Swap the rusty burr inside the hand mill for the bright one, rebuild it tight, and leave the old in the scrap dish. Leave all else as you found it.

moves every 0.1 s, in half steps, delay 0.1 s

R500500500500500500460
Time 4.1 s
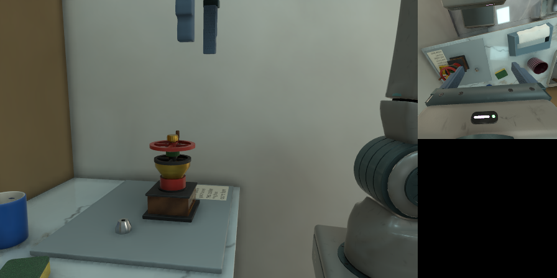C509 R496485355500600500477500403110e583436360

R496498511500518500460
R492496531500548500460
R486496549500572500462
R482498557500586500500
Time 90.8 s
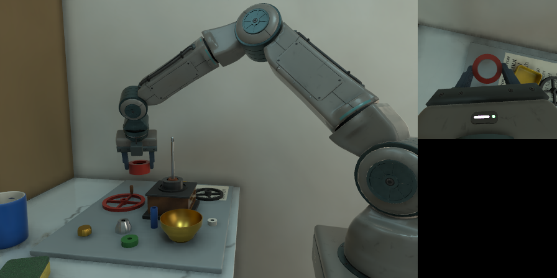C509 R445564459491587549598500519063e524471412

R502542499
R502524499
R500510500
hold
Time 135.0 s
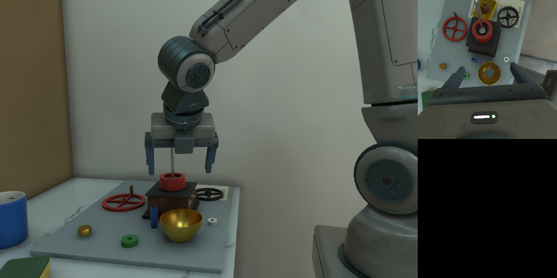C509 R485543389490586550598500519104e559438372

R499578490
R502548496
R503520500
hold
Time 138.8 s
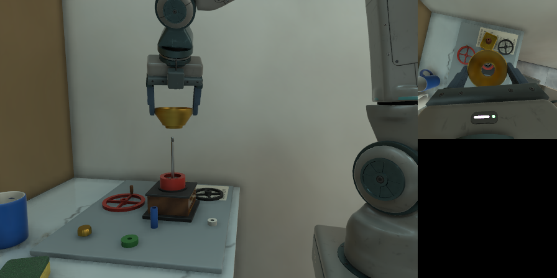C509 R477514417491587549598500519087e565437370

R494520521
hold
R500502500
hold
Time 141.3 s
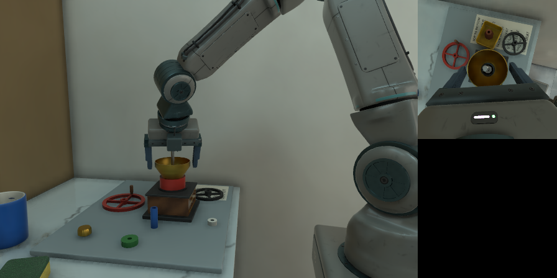C509 R477546420491587549598500519100e553443386

R500450500
R502420499
R502402499
R499406493
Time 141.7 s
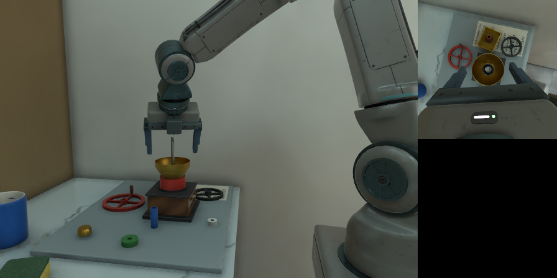C509 R477531420491587549598500519100e559439379

R496428483500500500460
R485468458500500500460
R477506436500500500460
R472546424500500500467
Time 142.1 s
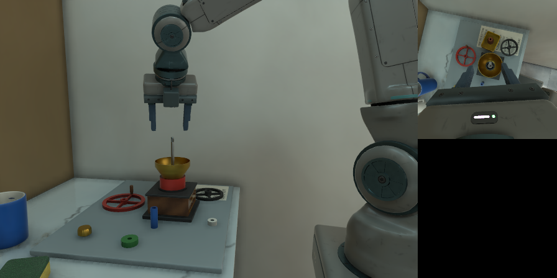C509 R474523412490587549598500519055e560438375

R475574427e453516534
R481596443
R485608460
R491612477
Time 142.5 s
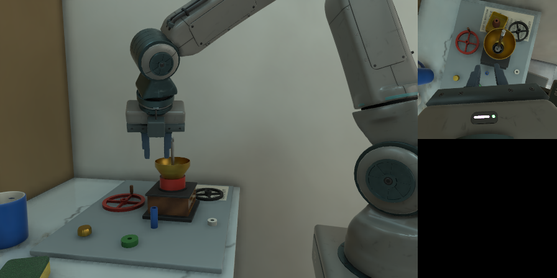C509 R470538400491587549598500519031e552441380

R496608485
R499586493
R499558496
R499528498
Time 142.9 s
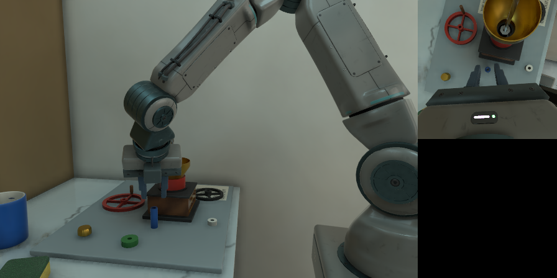C509 R469559397491587549598500519031e537449387

R500510500
R501500502
hold
hold
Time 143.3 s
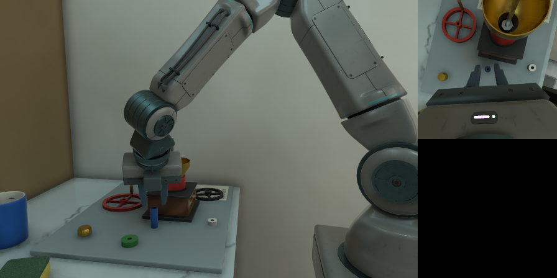C509 R469561397490587549598500519031e536450388

hold
R500522500
R500544500e473522518
R498542501
R498522501
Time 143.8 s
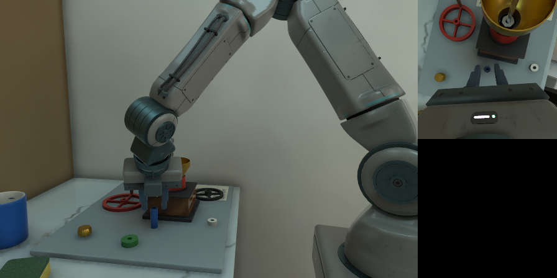C509 R469565397491587549598500519031e534452389

hold
hold
hold
R502500499500500500469
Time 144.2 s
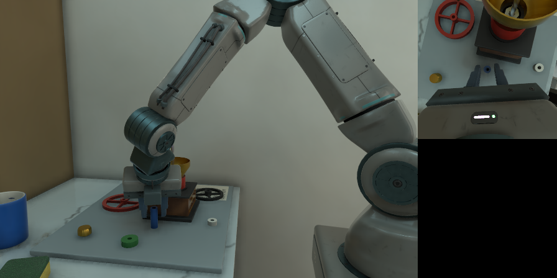C509 R469568397490587549598500519031e532453390

hold
R500500500
hold
hold
hold
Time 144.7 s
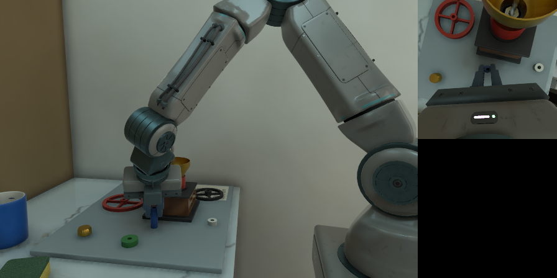C509 R469568397490587549598500519014e532453390

R500476500
R500450500
R502420499
R500400500
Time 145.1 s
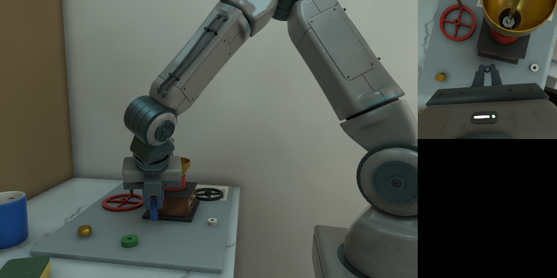C509 R469559397490587549598500519014e538449387

R500386500
R501384502
R504384507
R507388518
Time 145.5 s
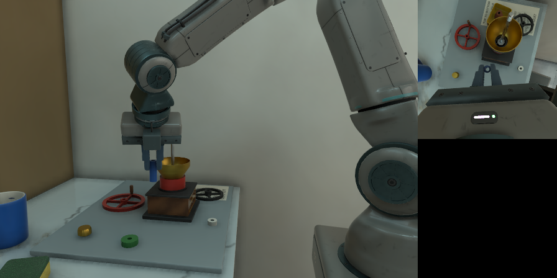C509 R469535398490587549598500520014e552441379

R515398540
R520414561
R527440582
R528466586
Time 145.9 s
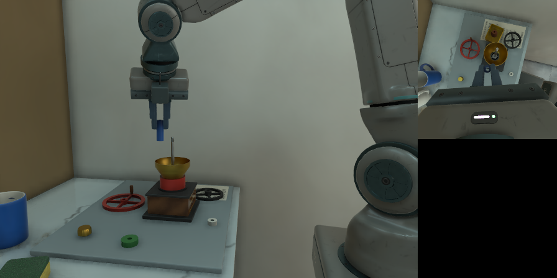C509 R473517409490587549598500519014e562438372

R524492569
R513506544
R506510519
hold
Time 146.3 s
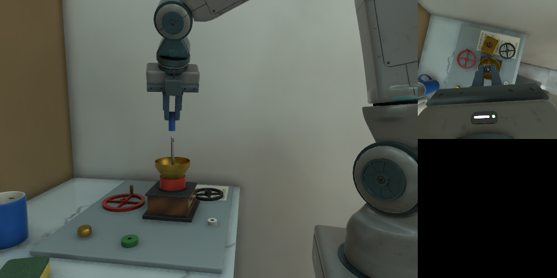C509 R476517420490587549598500519014e563438372

hold
hold
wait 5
R501508502
R502518499
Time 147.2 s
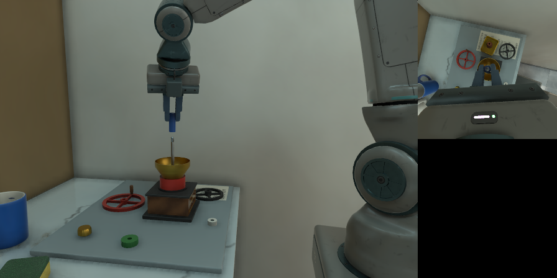C509 R477517419490587549598500519014e563438372

R500524500
R500522500e497502515
R500514500
hold
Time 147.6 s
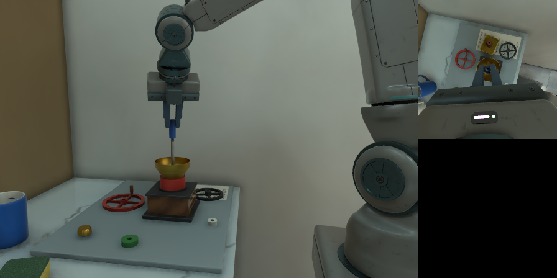C509 R477522420490586549598500519014e563438375

hold
hold
R500524500
R500552500
R500578500
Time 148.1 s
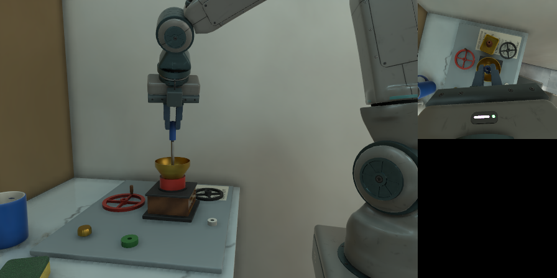C509 R477523420490586549598500519014e562438376

R500588500
R499584498
R499570498
R502546499
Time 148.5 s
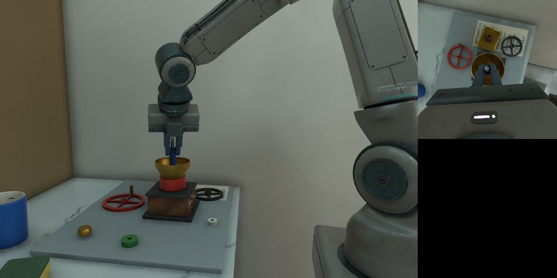C509 R477542420491587549598500519014e554442385

R502526499
R502510499
hold
hold
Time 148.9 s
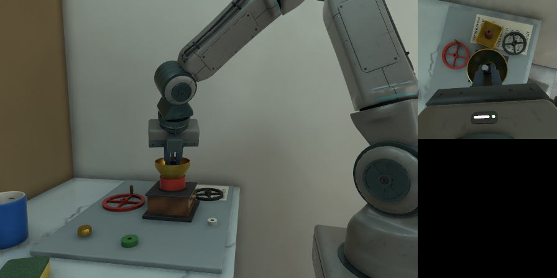C509 R477547420490587549598500519014e552443386

R500502500500500500514
hold
R500502500
hold
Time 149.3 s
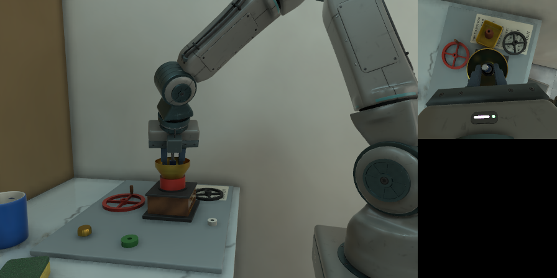C509 R477547420490587549598500520028e552443386

R500486500
R500462500
R500430500
R502402499
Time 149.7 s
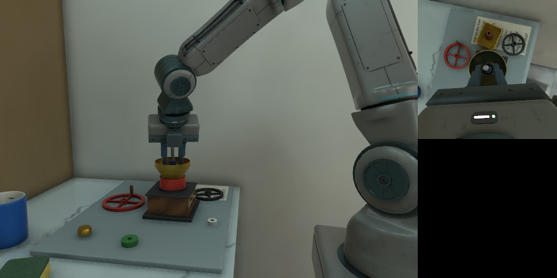C509 R477540420490587549598500519028e556441382

R504398502497498500500
R509414511493496498500
R524448532483490496540
R543486558471482493540
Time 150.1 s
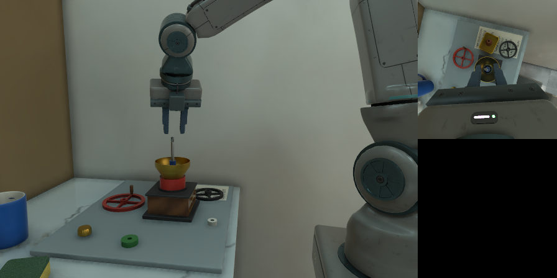C509 R479523422490589544597500523033e564438374

R559518576463478490540
R564544582460474487540e511514578
R559568576461474485535
R551588564467478486500
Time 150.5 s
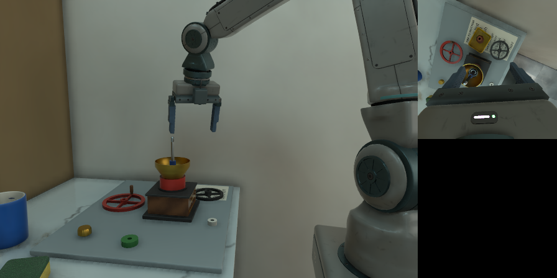C509 R491530438493598516592500539108e566440388

R539604549475484489500
R530614535482488491500
R521616524489492493500
R512616514495494497500
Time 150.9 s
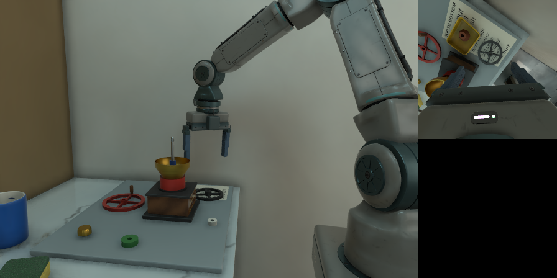C509 R498553446499600501588500547108e564449408

R505602506497498497500
R503576503
R501546502500500500500
hold
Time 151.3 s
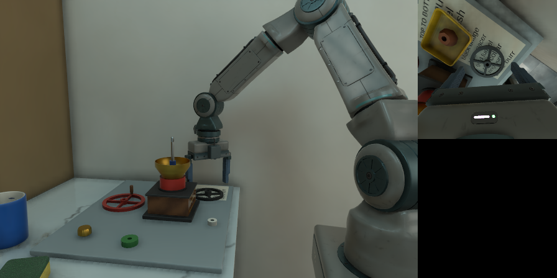C509 R498569447500600500588500548108e561455416

hold
hold
R500500500
R500508500
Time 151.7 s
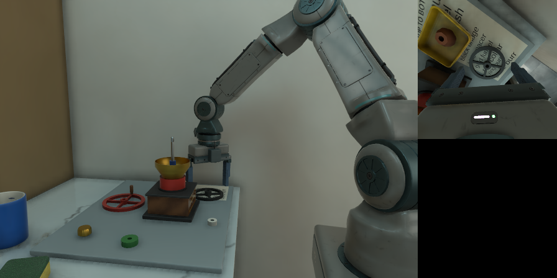C509 R498570447500600500587500548108e560456417

R498522501
R498528501
R500522500
R500512500
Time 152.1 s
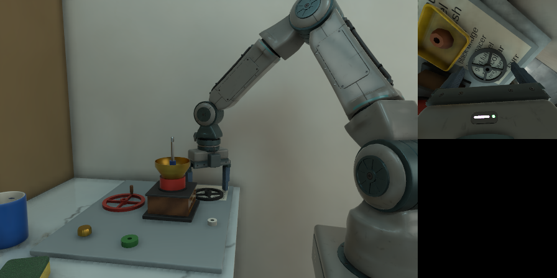C509 R498575447500600500587500548108e559458419

R500504500
hold
R500498500500500500460
R500498500500500500460
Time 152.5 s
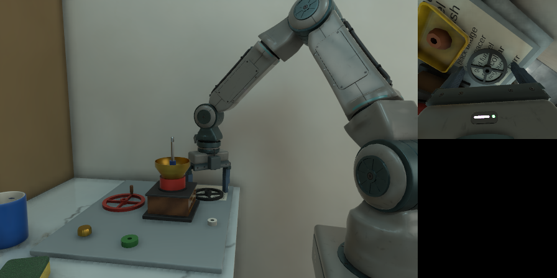C509 R498575447500600500587500548091e558458419

R500500500500500500460
R500500500500500500490
R500500500500500500490
R500500500500500500490
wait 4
R500472500
R500440500
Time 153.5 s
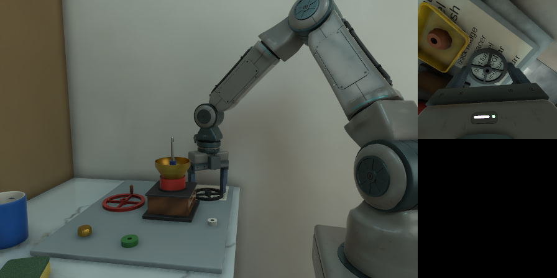C509 R498575447500600500587500548091e559458418

R500402500
R500380497
R495370491500502500500
R489370483500504500500
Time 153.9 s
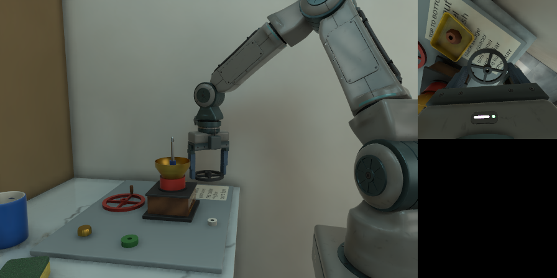C509 R498554447500600500588500548091e565449408

R477376473500508500500
R465384456500514500500
R449404436500520500500
R437426420500526500500
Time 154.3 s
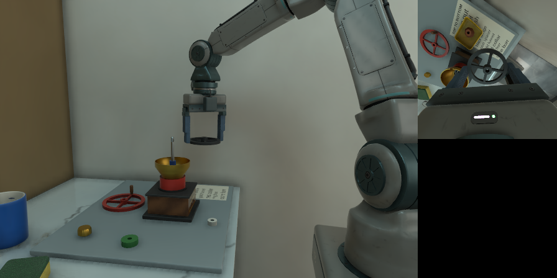C509 R493529440500600500591500541091e565443395

R429454413500528500500
R432476413500528500500
R449504436497520500500
R470522465498512501500
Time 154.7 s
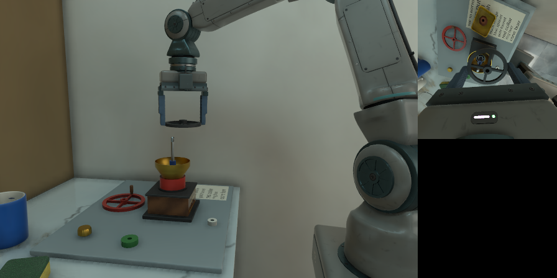C509 R481521424500600501597500525091e560442391

R490522488
R498508494500502500500
hold
hold
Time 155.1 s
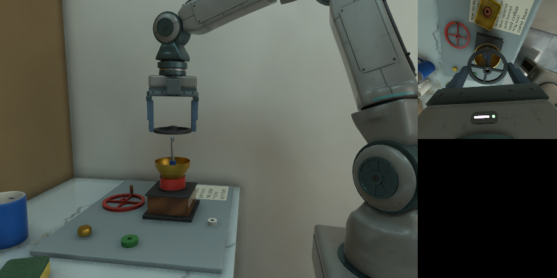C509 R477524419500600500598500519091e557443392

hold
hold
R501508502
R500518503
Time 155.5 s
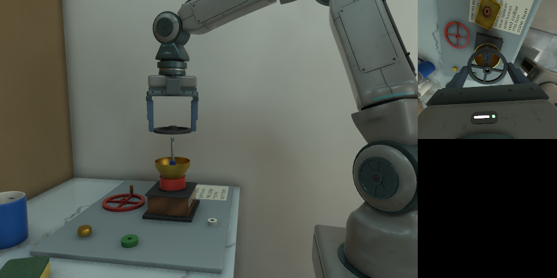C509 R477525419500600500598500519091e557443392

R498522501
R500520500
R502512499
R500504500
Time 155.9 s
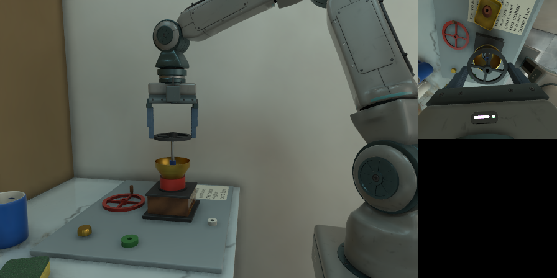C509 R477529419500600500598500519091e557444393

hold
hold
R500522500
R500544500e496510519
R500556500
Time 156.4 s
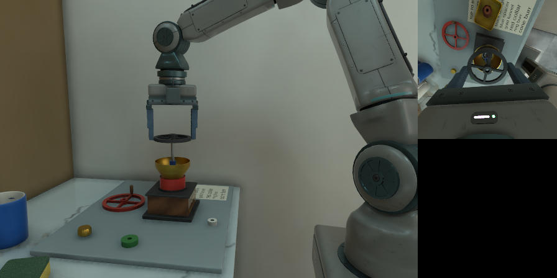C509 R477532419500600500598500519091e556445395

R500554500
R501540502
R500526500
R500510500
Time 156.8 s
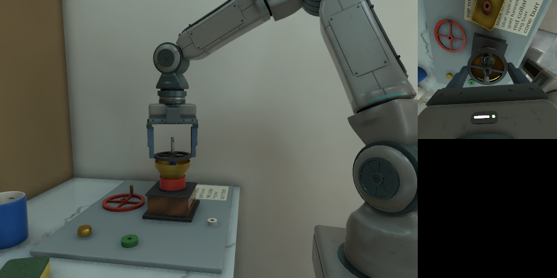C509 R477542419500600500598500519091e554447398

hold
hold
R500504500
R500506500
R500508500
hold
hold
R500504500
R500502500500500500513
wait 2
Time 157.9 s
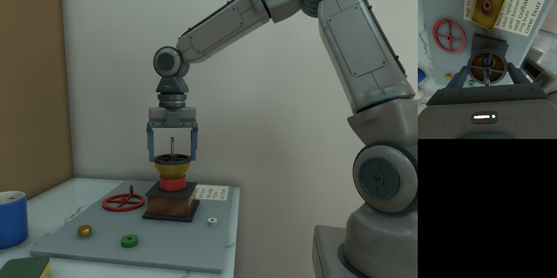C509 R477542419500600500598500519091e554447398

hold
hold
hold
hold
hold
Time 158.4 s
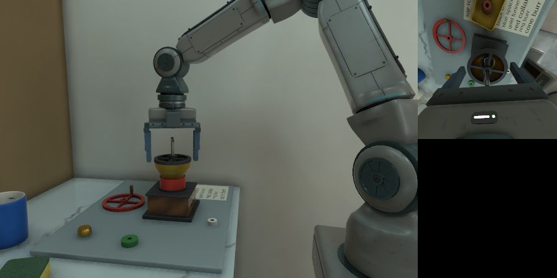C509 R477543419500600500598500519104e554447398

R500496500
R500476500
R500450500
R500420500
R498408494500500500460
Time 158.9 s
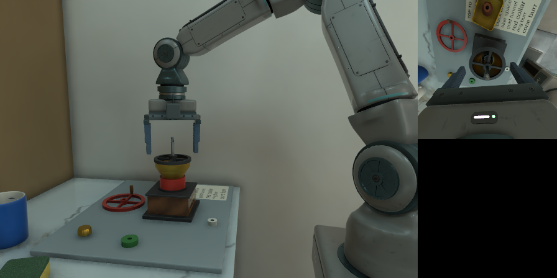C509 R477533419500600500598500519104e556445395

R491428474500500500460
R480462449500500500460
R467494421500500500476
R459516401
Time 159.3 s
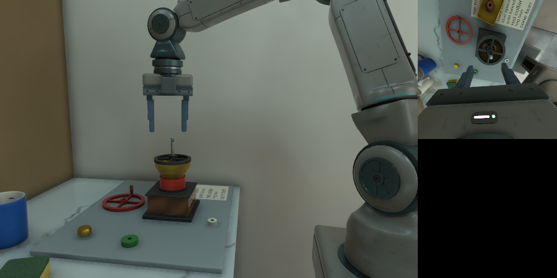C509 R474523412500600501598500519051e557443391

R459538396
R460556403
R465576415
R471590428
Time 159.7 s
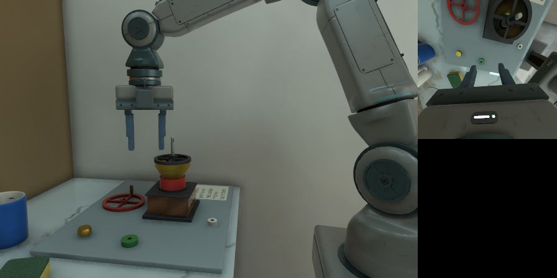C509 R465534389500600501598500519050e547445389

R478602446
R484610459e441534526
R488614473e442538528
R491610484
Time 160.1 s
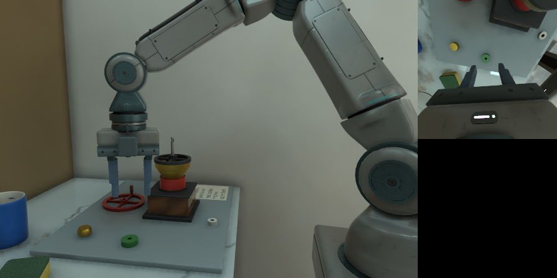C509 R461554380500600501598500519050e538450392

R496588493
R500560497
R500530500
R500510500
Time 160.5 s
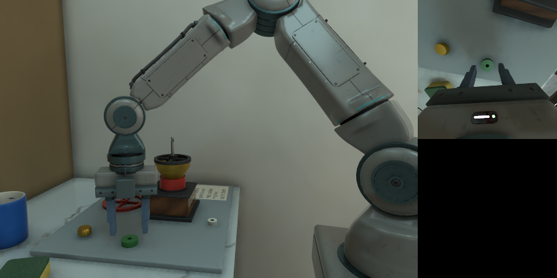C509 R461571379500600500598500519050e528457395

hold
hold
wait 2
R500510500
R500520500
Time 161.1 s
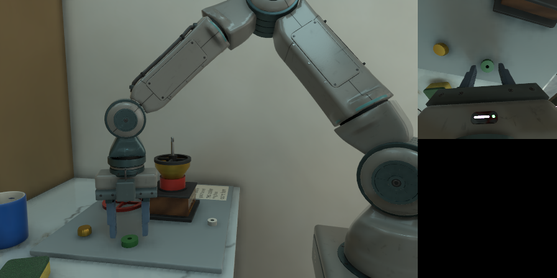C509 R461571379500600500598500519050e528458395

R500522500
R500514500
R500508500
hold
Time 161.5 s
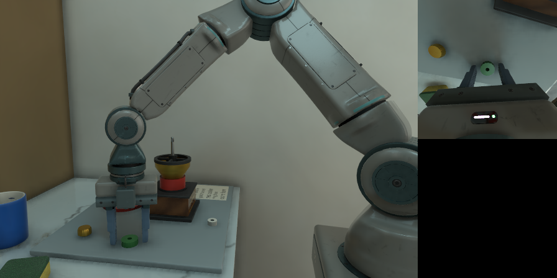C509 R461575379500600500598500519050e526459396

R500500500
R502498499500500500460
R502500499500500500460
R500500500500500500460
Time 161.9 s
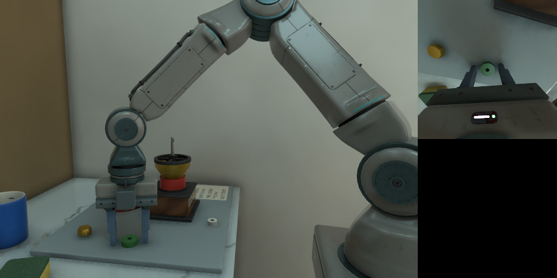C509 R461575379500600500598500519041e526459396

R500500500500500500490
R500500500500500500490
R500500500500500500490
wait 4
R500474500
R500446500
R501412502
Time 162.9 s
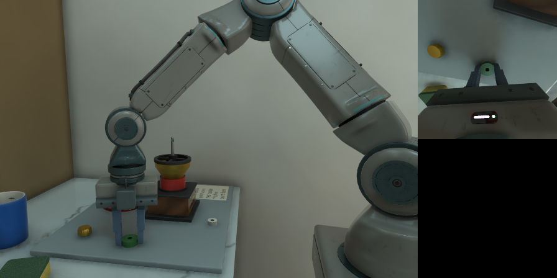C509 R461572379500600500598500519030e529457395

R501390502
R500376500
R502376499
R502378506
